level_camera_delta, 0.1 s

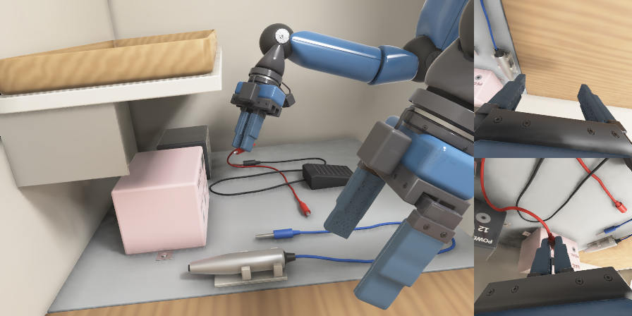R -11 234 717, -41 82 -41, 78 8 -62, 11. L 90 211 294, -53 85 -1, 2 0 -100, 94. Camera 336, -3 35 94, 100 10 0

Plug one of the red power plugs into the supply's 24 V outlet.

R494502546499527497489 L500500500
